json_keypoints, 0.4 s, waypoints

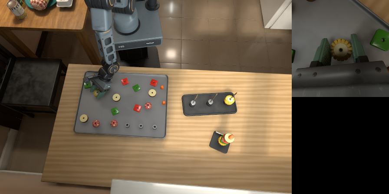R 449 -204 870, 45 -56 -70, -79 -62 -1, 43. Camera 882 50 1865, -35 1 -94, 12 99 -4
{"arm": {"points": [395.5, -136.4, 954.2, 473.6, -184.3, 870.6, 424.4, -223.0, 870.3]}}

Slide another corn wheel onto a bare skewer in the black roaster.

{"arm": {"points": [401.3, -109.8, 1007.9, 476.5, -159.4, 924.0, 433.1, -193.9, 923.8]}}
